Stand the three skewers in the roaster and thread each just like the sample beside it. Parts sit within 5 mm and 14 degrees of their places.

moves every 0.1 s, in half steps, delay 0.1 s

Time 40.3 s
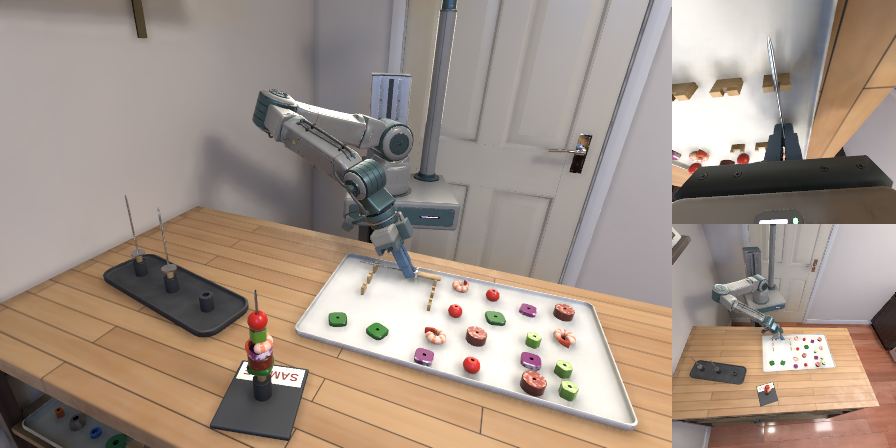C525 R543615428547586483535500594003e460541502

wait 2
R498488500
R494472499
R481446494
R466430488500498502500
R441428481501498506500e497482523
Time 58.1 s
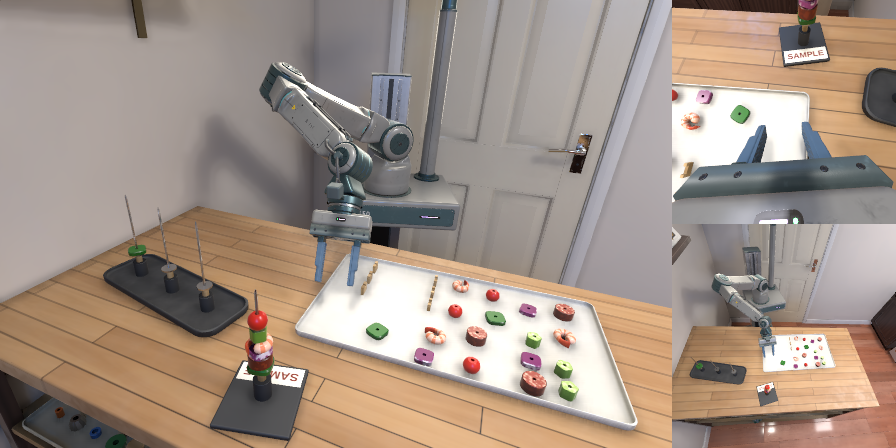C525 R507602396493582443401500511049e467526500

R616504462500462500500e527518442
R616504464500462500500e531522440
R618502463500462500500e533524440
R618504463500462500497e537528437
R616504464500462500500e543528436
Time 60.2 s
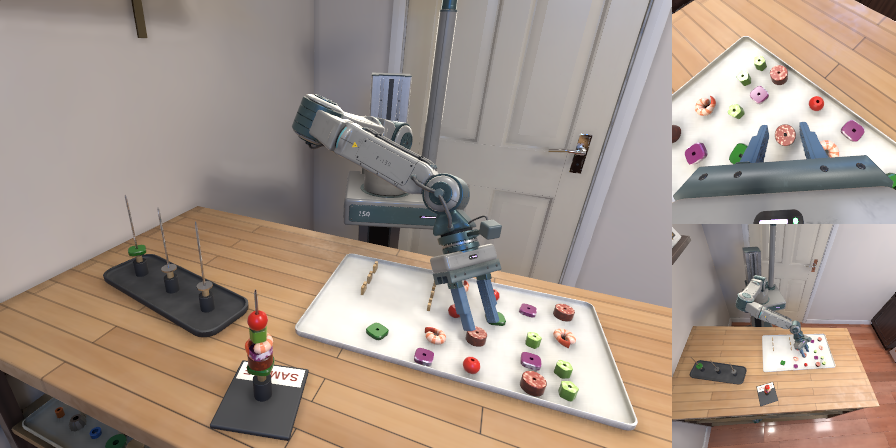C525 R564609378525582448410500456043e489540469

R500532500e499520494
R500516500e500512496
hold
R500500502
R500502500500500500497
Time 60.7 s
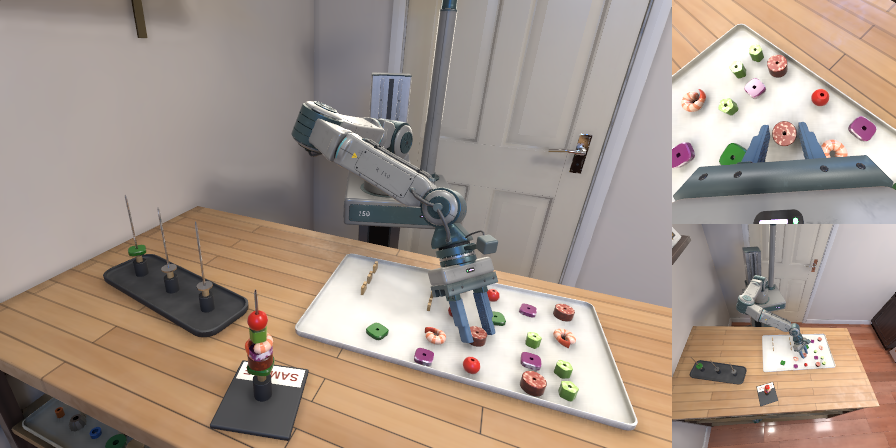C525 R564614378525582448410500456040e489543468

R500500500500500500496
hold
R500498500500500500497
R500500500
R500500500500500500497
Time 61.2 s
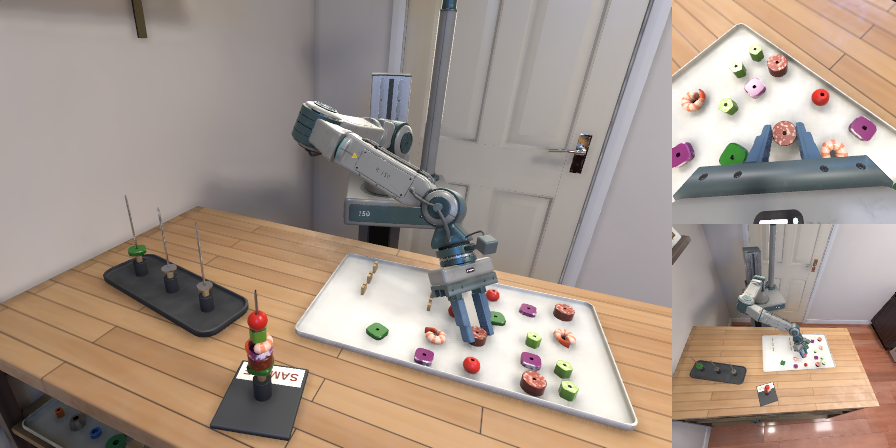C525 R564615378525582448410500456033e489543468

hold
hold
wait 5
R498486500
R494470503
R481444506e486472520
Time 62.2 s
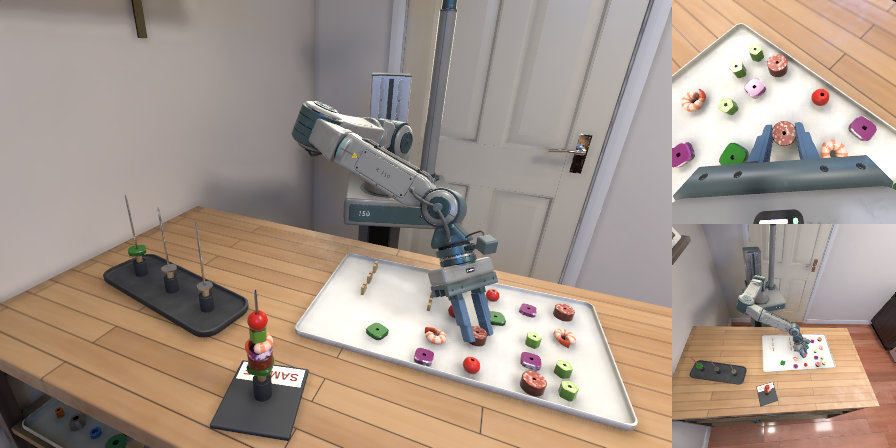C525 R564614378525582448410500456031e489543468

R461426513e474466533
R432422520500504500500e458462550
R411430527502508500500e451460560
R397444531502518500500e448460569
R389456532500526500500e454460570
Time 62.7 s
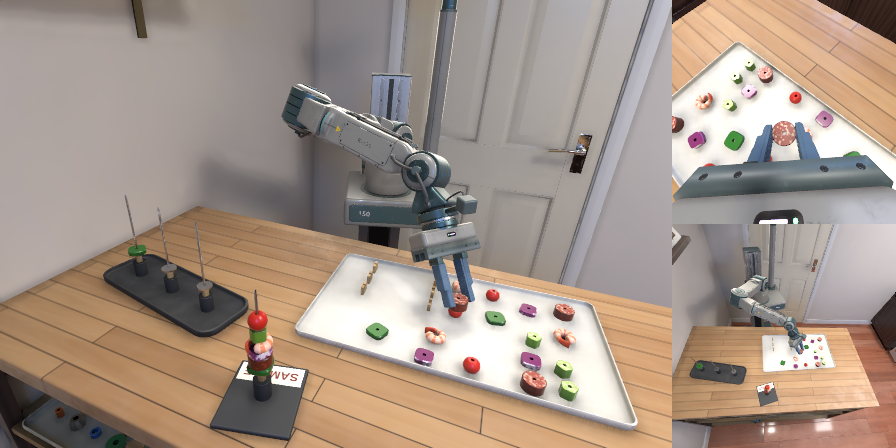C525 R552597382524582448409500458031e481534478

R383466532500534500500e458462572
R381474533500536500500e466462571
R381478535500538500500e472464568
R381478535500538500500e476466567
R380476537500538500500e480468565
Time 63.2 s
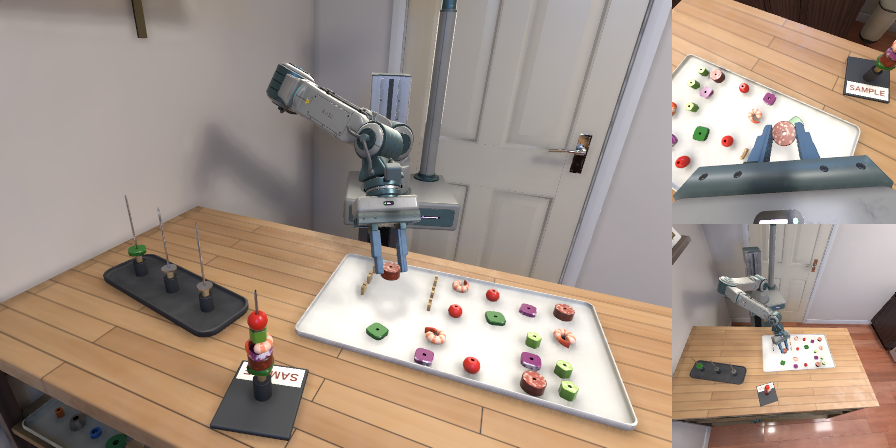C525 R522589390508582443401500485031e470524496

R379476535500538500500e483470562
R380476537500538500500e487474560
R382478537500538500500e491478556
R382476537500538502500e494478551
R382476537500538502500e495480545
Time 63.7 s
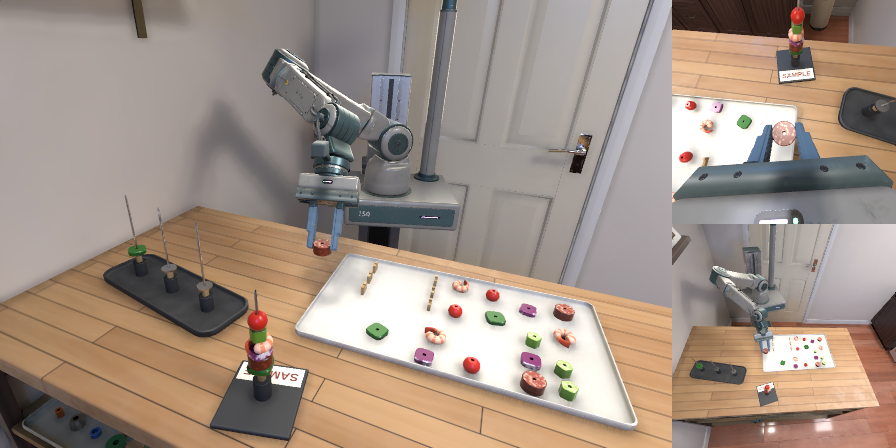C525 R492583399490582443402501519031e466517512

R380476537502538500500e497482543
R380478539500538500500e499486538
R382478539500538500500e498488532
R382476539500538500500e499490526
R382474539500540500500e498492520
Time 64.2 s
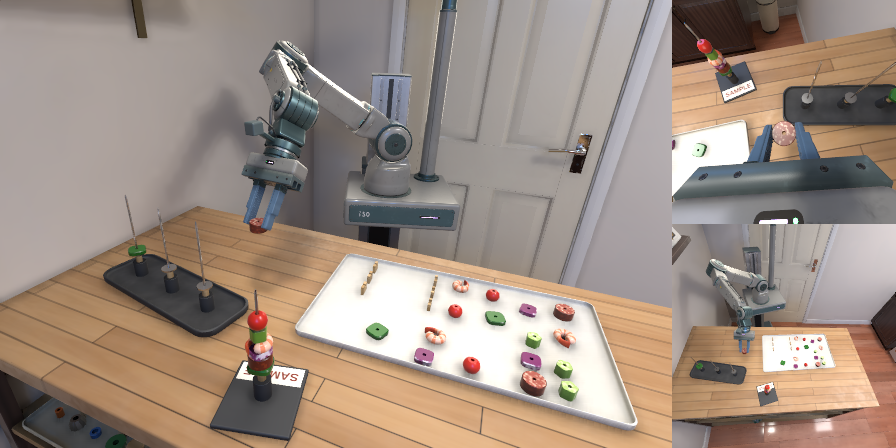C525 R459576409470582451415501553031e465513524

R382476539500538502500e500496516
R382476541500538502500e499498510
R382478541500538500500e499502504
R384476540500538500500e498504498
R386478540500536500500e495508493
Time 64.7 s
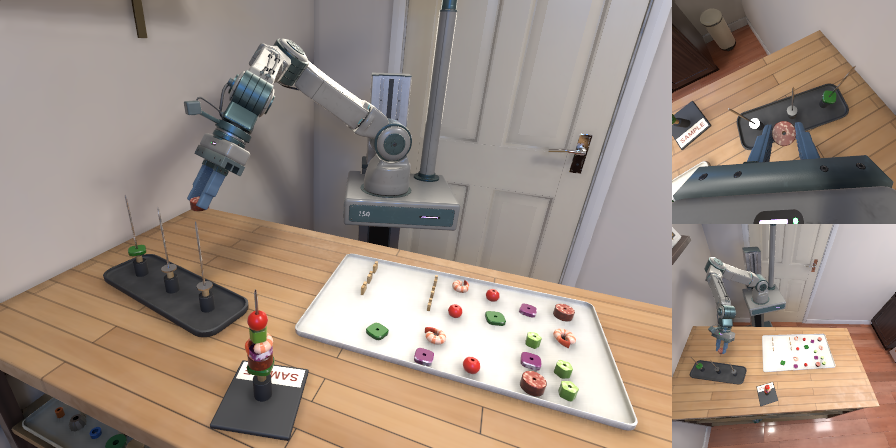C525 R431571418457582463435500576031e464513527

R394478537500530502500e493512493
R403480532500522502500e491516493
R428486523500512502500
R455490514
R481494506
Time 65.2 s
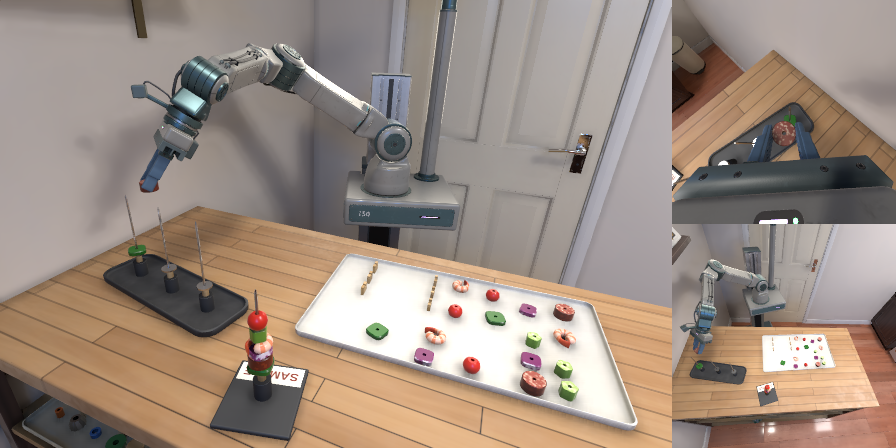C525 R406566426449582474454500589031e463516526

R494498503500500500500
R500500500
hold
hold
hold
R489500493
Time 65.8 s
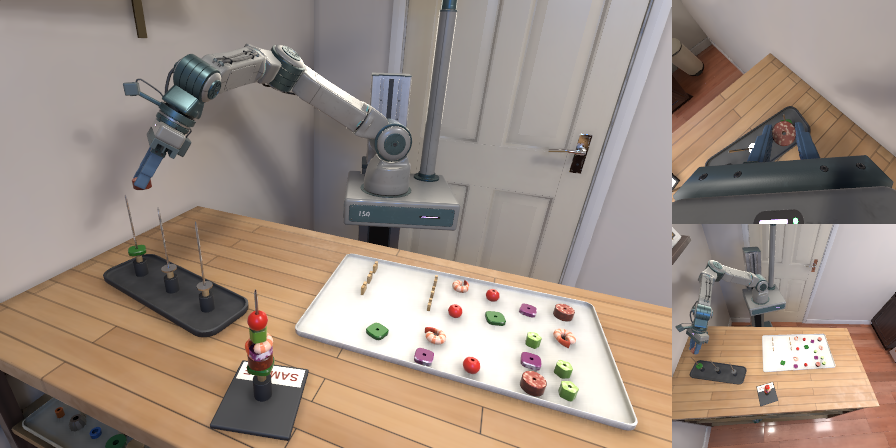C525 R403566427449582474454500589031e462516526

R476500489
R468502484
R468502484
R476504489
R487508494
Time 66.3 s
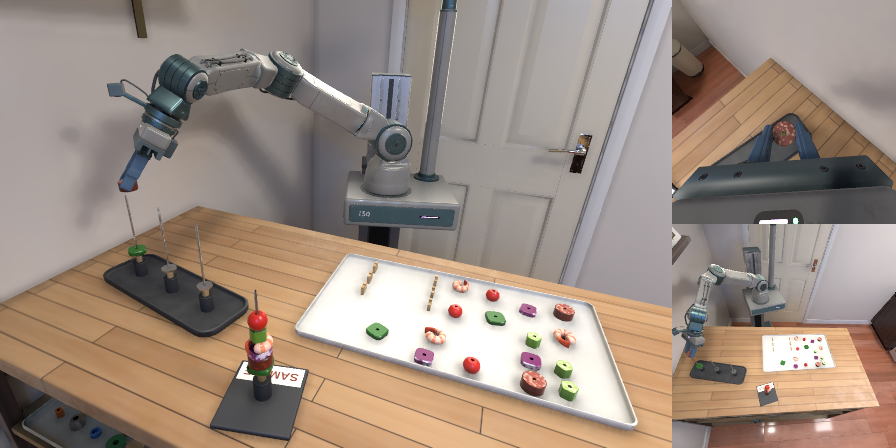C525 R397566423449582474454500589031e461521520

R494510499
R498514500
R500524500
R500534500e491516505
R500546500e487522506
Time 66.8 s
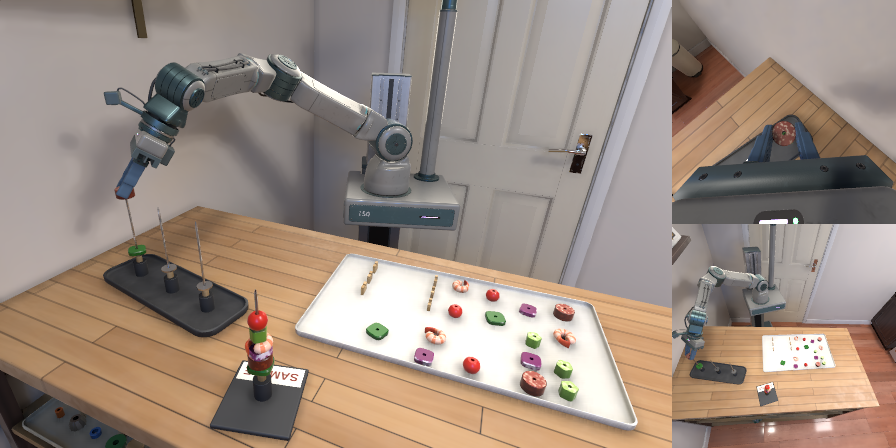C525 R396571423449582474454500589031e460523520

R500556500
R500562500
R500564500
R500564500
R502562500e488526499
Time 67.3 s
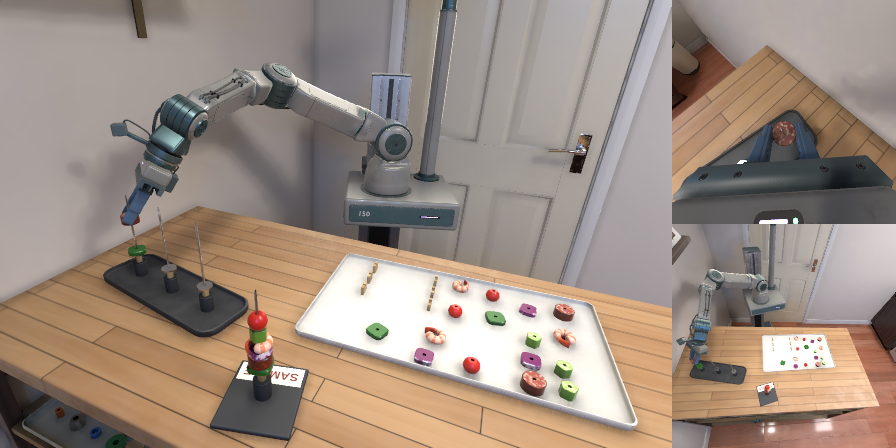C525 R396585423449582474454500589031e458527520

R502556500e488526499
R500548502e492520499
R500536502e494516499
R502522498
R500510500
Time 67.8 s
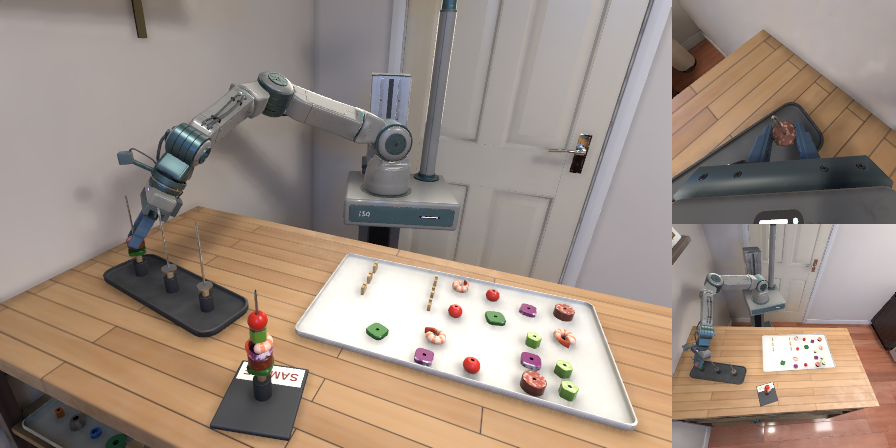C525 R396597423449582474454500589031e456533520

R500504500
hold
hold
R500500500500500500516
hold
hold
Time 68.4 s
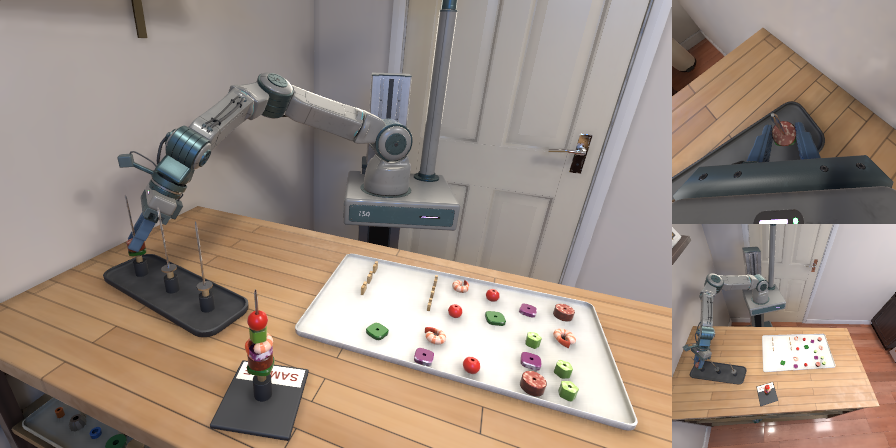C525 R396598423449582474454500589045e455533520

hold
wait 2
R513498504
R527496509
R553492508
R575492503e512464513
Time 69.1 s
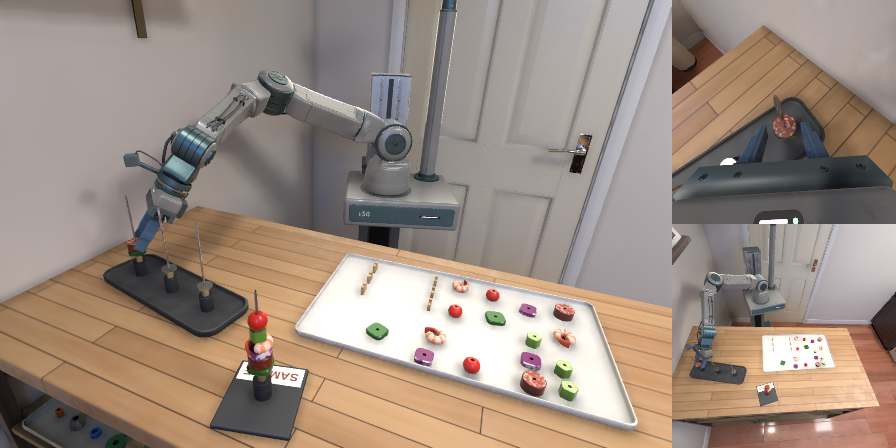C525 R399598424449582474454500589047e456532521

R598494490e515466504
R606498479500496500500e517468492
R610500464500490500500e520474479
R610504458500486500500e517482474
R607504453500484500500e516488468
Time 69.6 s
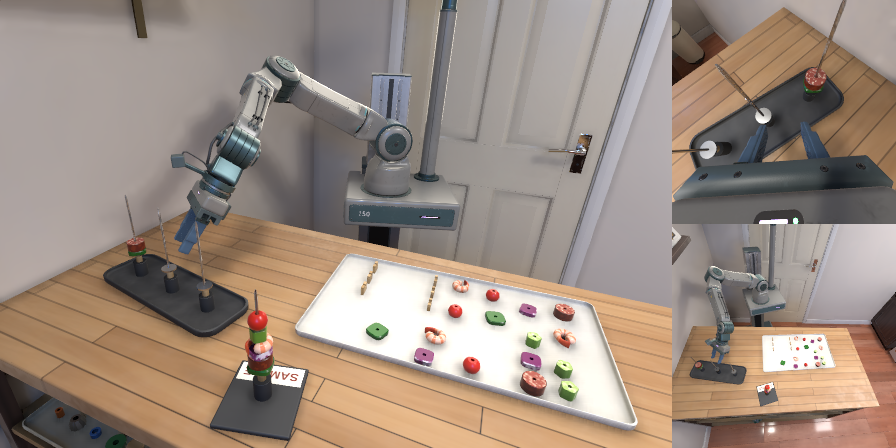C525 R425597420450582471450500587047e460523521

R605506451502482498500e516492464
R605508449502480498500e515496460
R604508447500480500500e517500458
R606506447500480500500e518502453
R606506447500482500500e520504451
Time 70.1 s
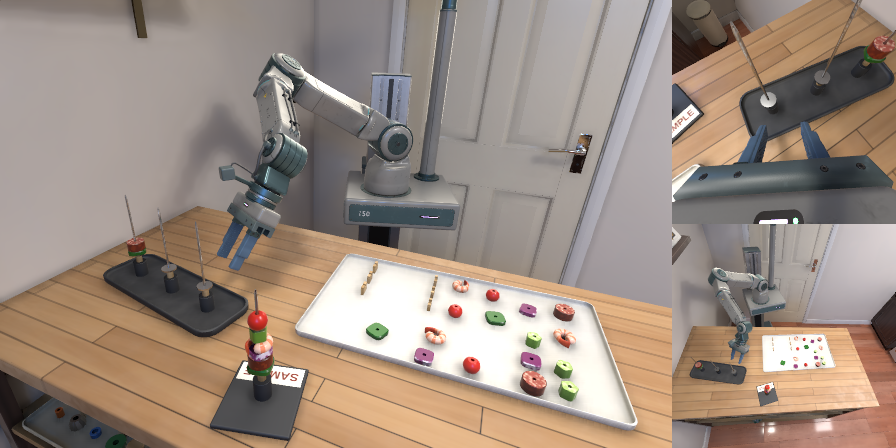C525 R451599408455582464437500578047e464521512

R604506447500482500500e522504449
R605508449500480500500e524506449
R605506449500480500500e528508446
R605506449500482498500e530510446
R604506447500482498500e531512444
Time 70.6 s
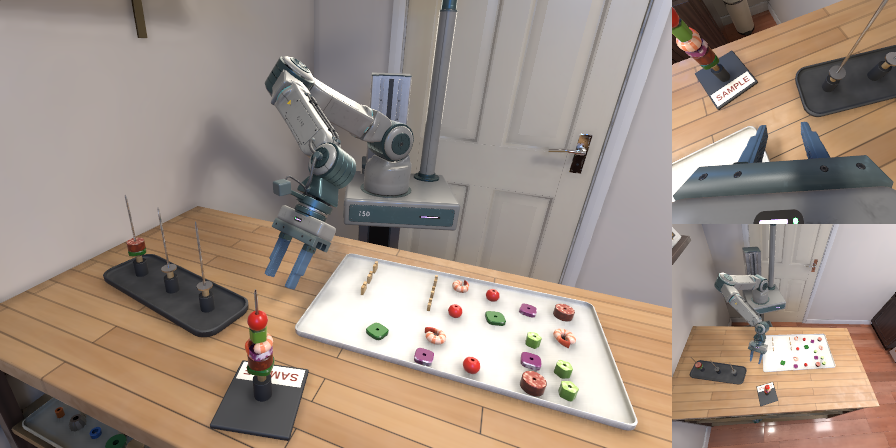C525 R478600395462582457425499566047e470522499

R605508449500480500500e533514444
R607506449500480500500e537516443
R607508449500482500497e541518443
R607506449500482500497e543520442
R605506449500480500500e546520444
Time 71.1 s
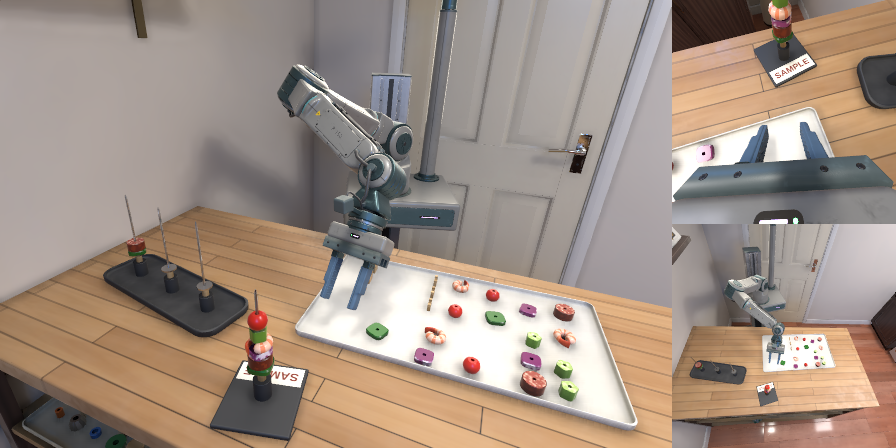C525 R505602382470582452415500553044e479526484

R605506449498480500500e550520446
R603508449498482500500e554522447
R597506454500486500500e554522451
R584504459500490500500e553520455
R561502470500494500500e539516469
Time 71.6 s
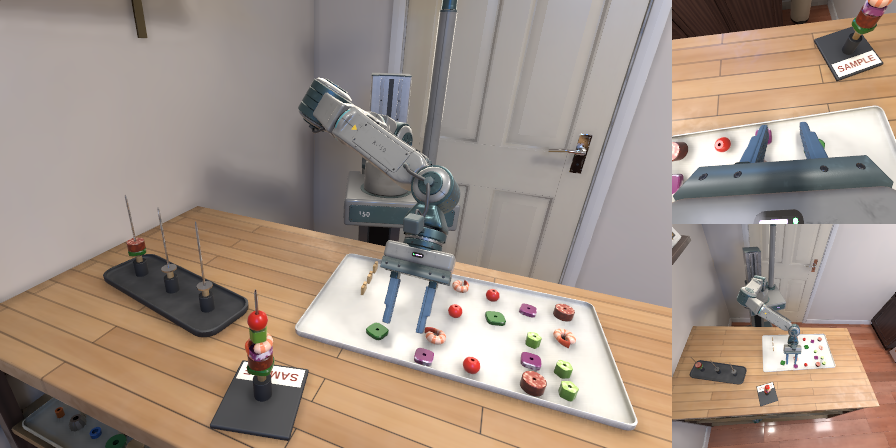C525 R533604369477582448408499539044e496533468

R538502481
R517500492
hold
hold
hold
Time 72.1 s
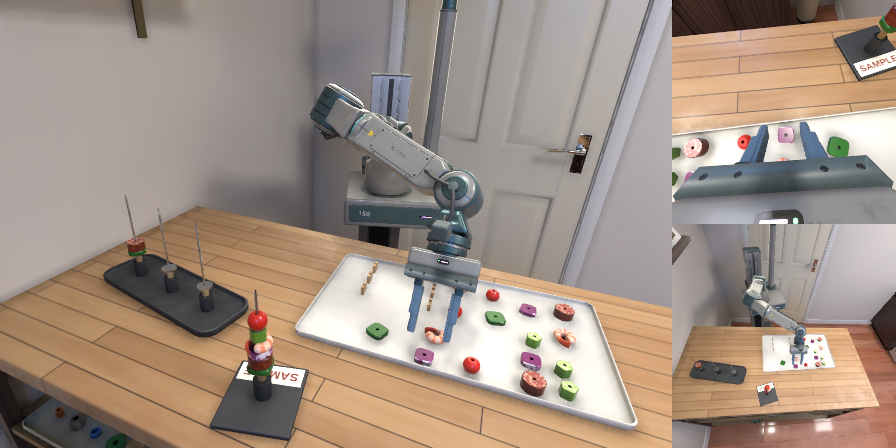C525 R538604366478582447408499538044e499534465

hold
R500500500
R500506500
R500516500500498500500
R500530500500498500497
R500544500
R500546500500500500497
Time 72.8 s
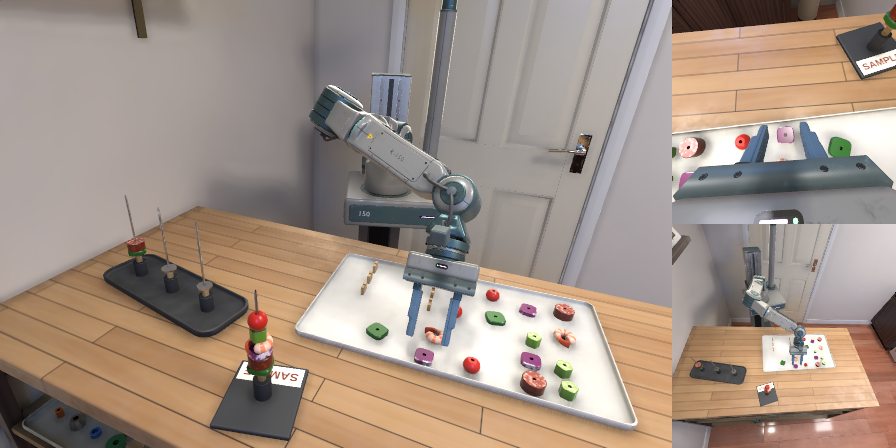C525 R538607366478582447407500537041e499535465

R500540500
R500524500e496518497
hold
hold
hold
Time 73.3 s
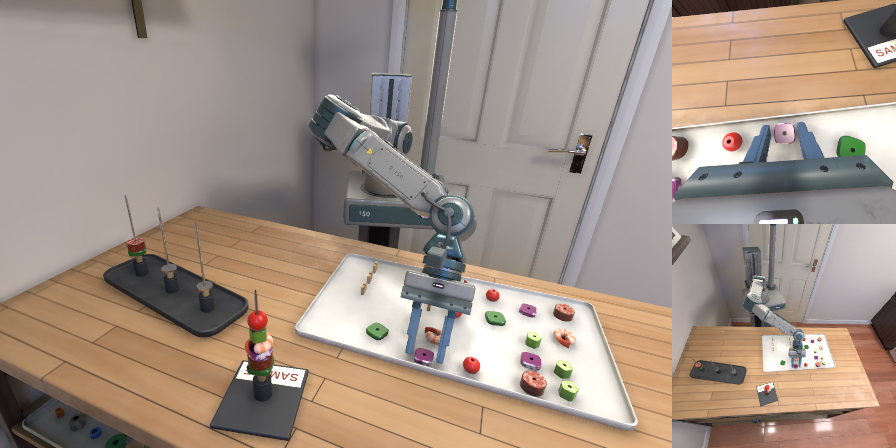C525 R538615366478582447407500538038e499540463

R500500500500500500497
R500500500
R500500500500500500497
hold
R500500500500500500497
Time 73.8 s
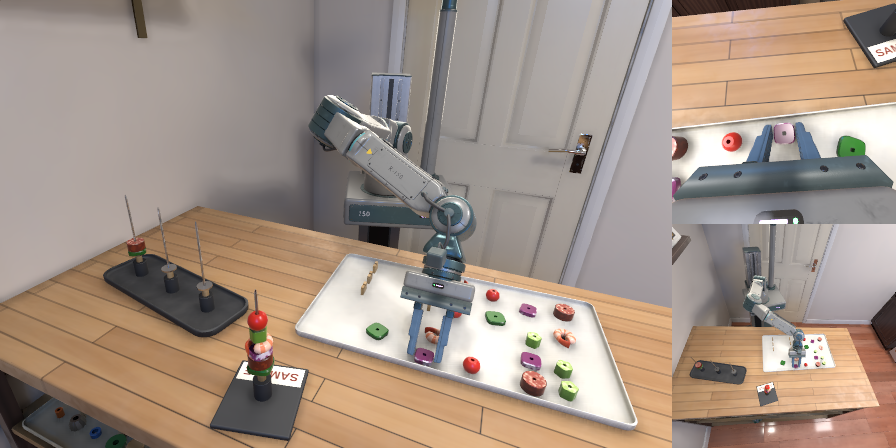C525 R538615366478582447407500538032e499540463

hold
hold
R500500500500500500496
R500500500500500500509
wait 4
R498486500
R496470502
R483444510
R468428520e470456536
R444420533e454450550
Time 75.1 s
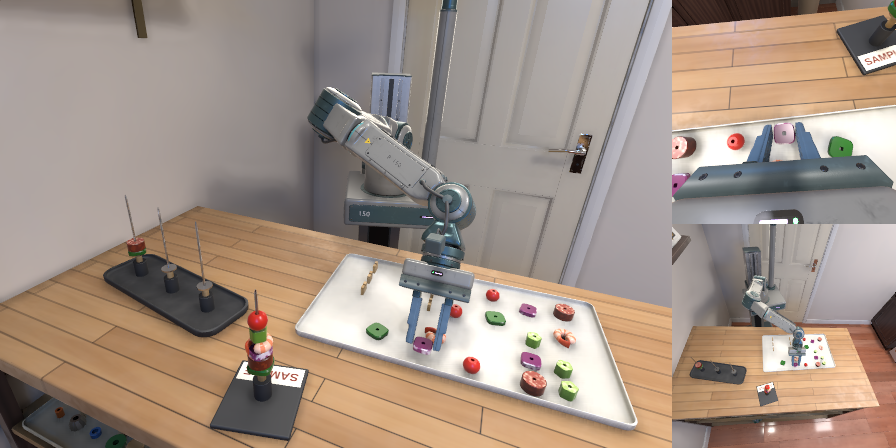C525 R536608367478582447407500537032e498536465

R425430543500504500500e445452561
R410442551500510500500e444452567
R402454556500514500500e448458569
R398464559500516500500e452460570
R396472559500518500500e456466570
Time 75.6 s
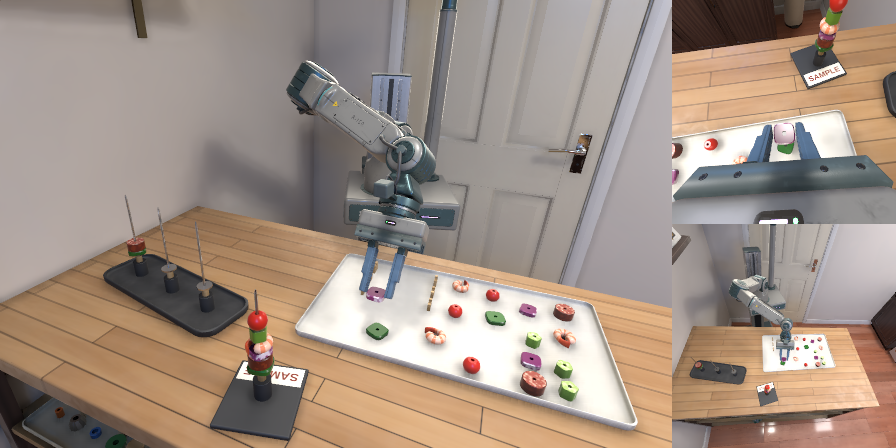C525 R515592379475582448410500544032e485524480

R396474559502520500500e460470569
R396474559502520500500e464474569
R396474557500520500500e466476569
R396476557500520500500e470478568
R394476555500520500500e474480566
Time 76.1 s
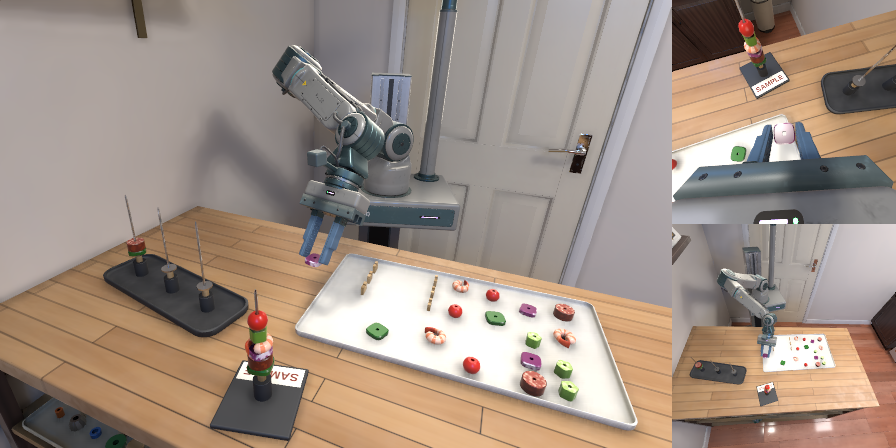C525 R489585394467582453419500558032e475516498

R394474555500518500500e478484563
R394474553500518500500e479486561
R394474553500520500500e483490557
R391474550500520500500e484492552
R391474550500520500500e486496546
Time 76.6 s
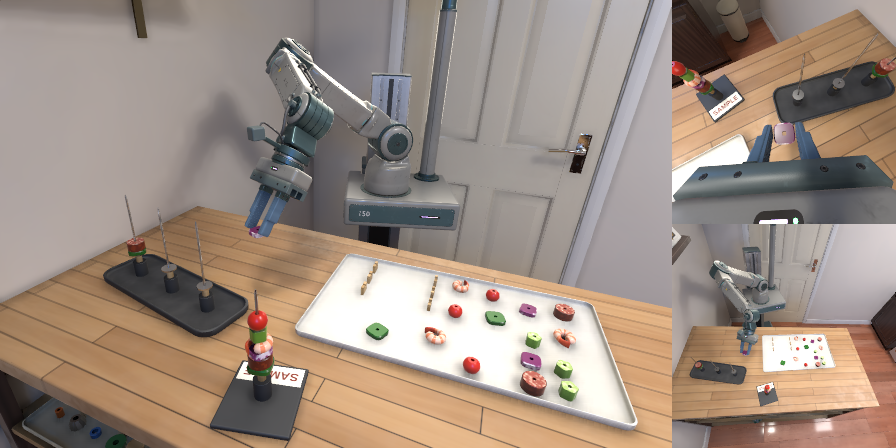C525 R462579407460582459430501571032e469512514

R391474548500520502500e487498542
R391476546500520502500e488502536
R389474544500518500500e490504529
R388474542500518500500e489508524
R388474538500520500500e488512516
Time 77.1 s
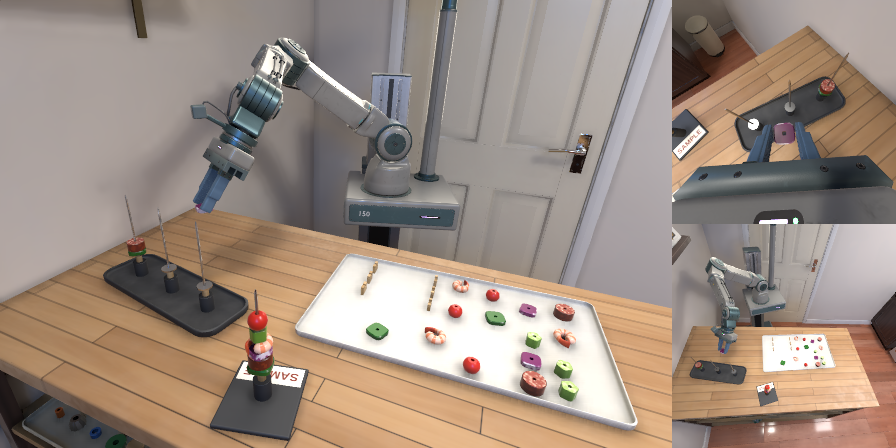C525 R433572419453582467442500582032e465512525

R390476536500520500500e487516506
R395478531500516500500e488518501
R407480528500510502500e490518497
R432484518500506502500e492516497
R457490509
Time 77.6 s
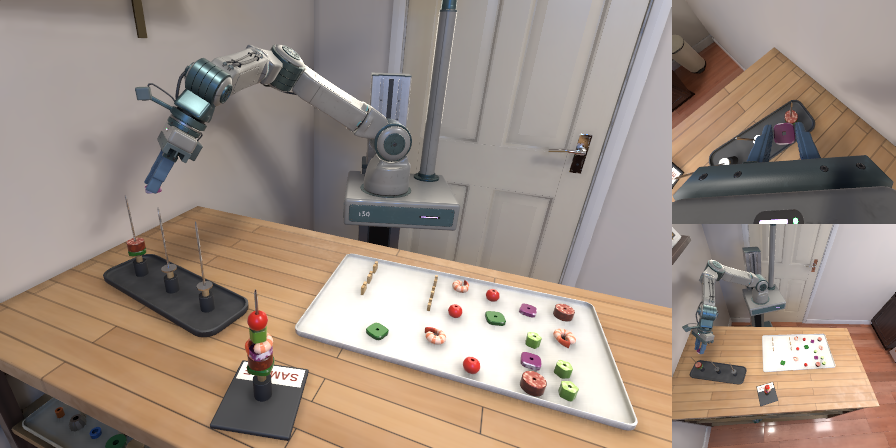C525 R407567426449582473454500589032e462516526

R480494502
hold
hold
hold
R489500495
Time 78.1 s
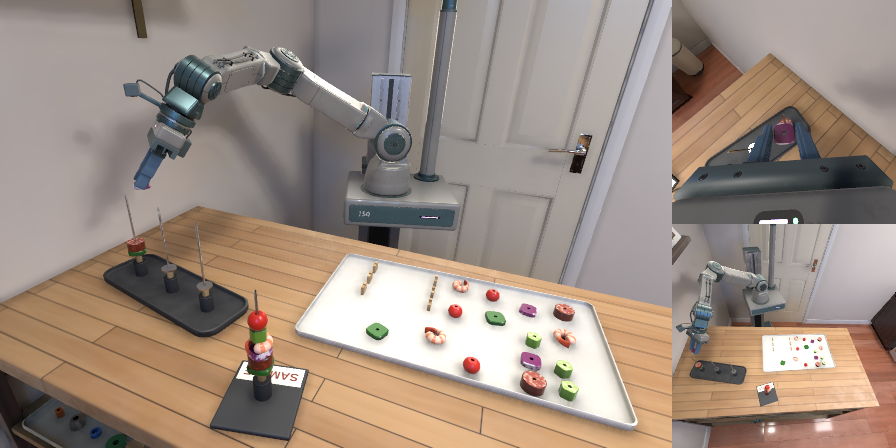C525 R403566427449582474454500589032e461518526

R476502489
R468504484
R468504484
R476504487
R487506494
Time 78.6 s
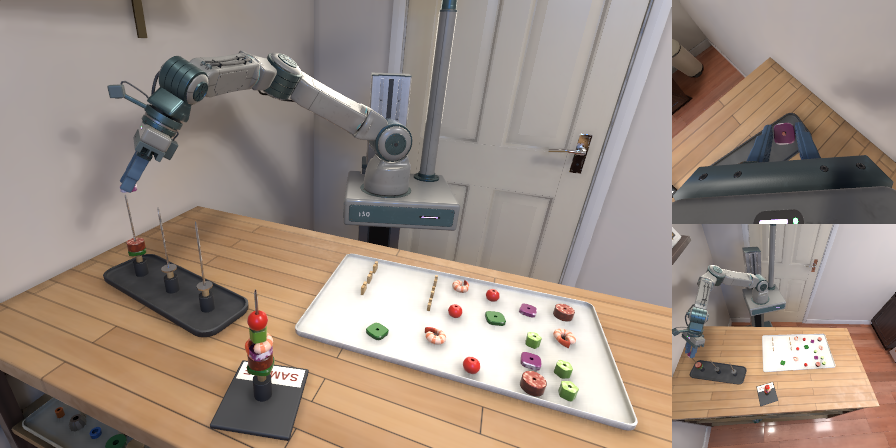C525 R397566424449582474454500589032e461521521

R496512497
R498514500
R500526500
R500536500
R500550500e489520505
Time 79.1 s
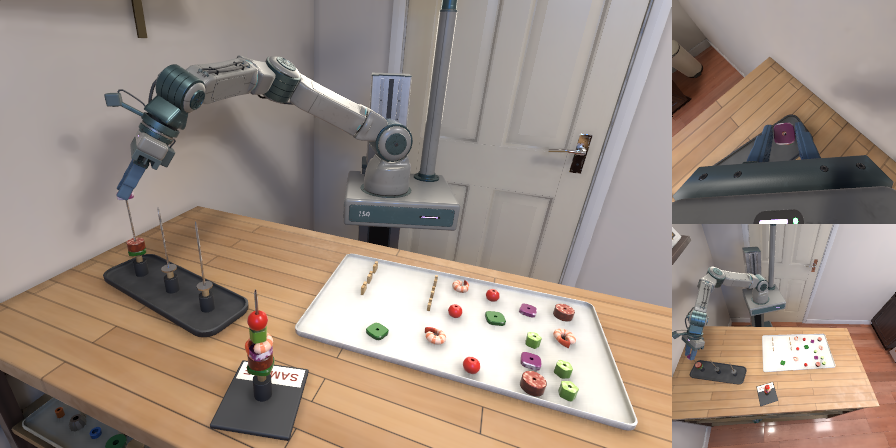C525 R396571423449582474454500589032e460523520

R500558500e485526506
R500566502e484528504
R500566500
R502562500
R500554500
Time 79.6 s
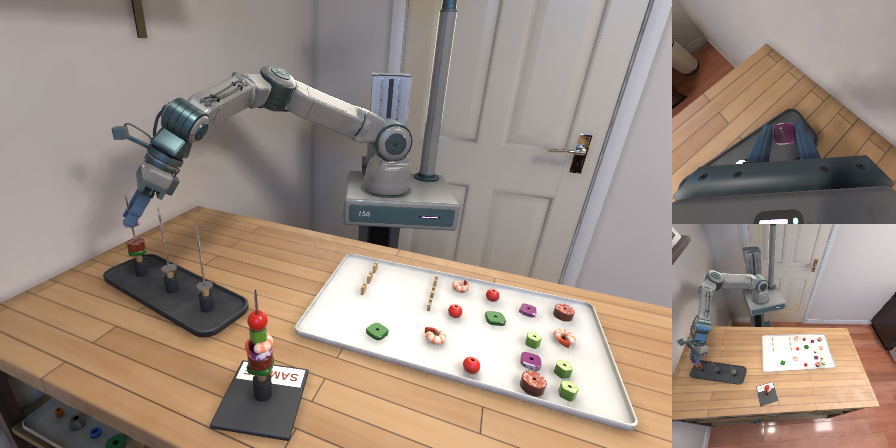C525 R396588423449582474454500589032e456530521

R500540500
R500528500
R502512500
hold
hold
